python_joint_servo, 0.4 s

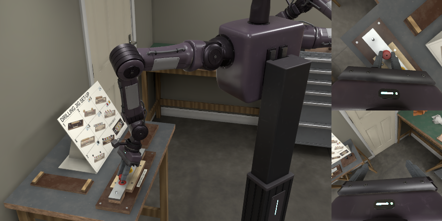R joints 96 128 -61 134 -65 27 -81, 362 -411 516, 71 24 -66, 26 -96 -7, 110. L joints -12 99 -53 114 -32 -36 15, 193 532 83, 0 41 -91, 100 0 0, 23. Torso joints 921. Base. Camera -833 950 968, 75 -46 -47, -53 -85 -1
right.servo_j([1.674, 2.230, -1.067, 2.332, -1.133, 0.463, -1.413])
right.gripper.move(0.110)
left.servo_j([-0.201, 1.734, -0.923, 1.994, -0.552, -0.637, 0.255])
left.gripper.move(0.023)
torso.move(0.921)
base.move(0.000, 0.000, 0.000)

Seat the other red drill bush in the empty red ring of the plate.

right.servo_j([1.674, 2.231, -1.067, 2.333, -1.133, 0.463, -1.413])
left.servo_j([-0.204, 1.723, -0.923, 1.985, -0.547, -0.641, 0.245])
left.gripper.move(0.012)
